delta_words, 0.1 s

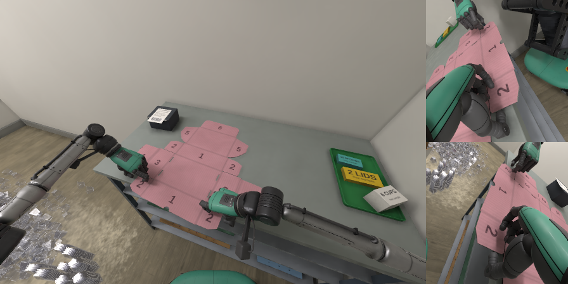R 12 526 189, -8 100 3, -87 -8 48, 28, tips 16 17 107, 16 76 107, 6 44 75, -10 40 66, -22 39 60. L -287 527 327, 8 100 -4, -94 9 33, 29, tips 16 -17 107, 16 -77 107, 6 -44 74, -10 -40 66, -21 -39 60. Base. Head 0 40. Camera 533, 0 70 71, 100 0 0

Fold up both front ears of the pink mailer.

R right 1 down 11 away 2 tipaway 0 open 1t500500500i500499500m500500500r500501500l500500500 L left 2 down 11 away 1 tipaway 0 open 1t500500500i500500500m500500500r500500500l500500500 B500500500 E501500
